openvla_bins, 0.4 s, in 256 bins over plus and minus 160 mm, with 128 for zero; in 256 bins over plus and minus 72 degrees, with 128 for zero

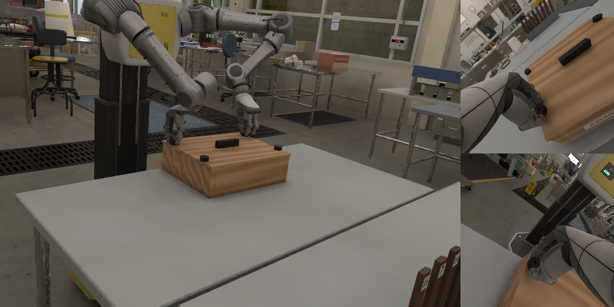R -192 -48 1443, -13 94 31, -62 -32 72, 22, tips 15 32 134, 26 70 136, 7 70 135, -11 44 67. L 59 -85 1646, -8 96 28, -63 -27 73, 21, tips 15 -31 135, 26 -69 136, 7 -68 135, -11 -44 68. Base. Camera 529, 10 -95 -30

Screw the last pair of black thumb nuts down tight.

127 128 128 119 209 154 18 128 128 128 128 128 128 128 128 128 128 128 128 128 128 128 119 209 153 17 127 128 127 128 128 128 128 128 128 128 127 127 128 128 128
